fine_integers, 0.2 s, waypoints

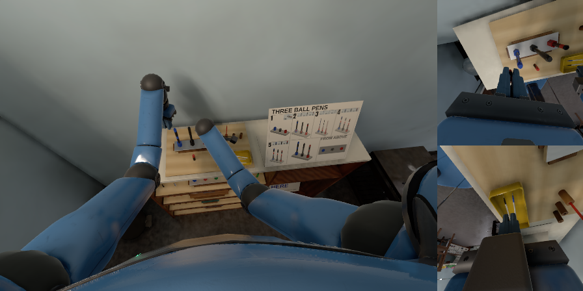R 519 -93 80, -6 -36 -93, 99 -14 -1, 3. L 634 150 199, 1 1 -100, -44 -90 -1, 8. Base. Camera 98 -9 859, 52 -7 -85, -13 -99 0
51874,-9305,7962,21639,18829,-4185,310,63367,14992,19857,-30548,7040,-61,832,0,0,0

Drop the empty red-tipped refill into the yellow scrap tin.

51928,-9800,6323,21557,18739,-4189,0,63374,14997,19856,-30548,7041,-62,45,3,-11,0
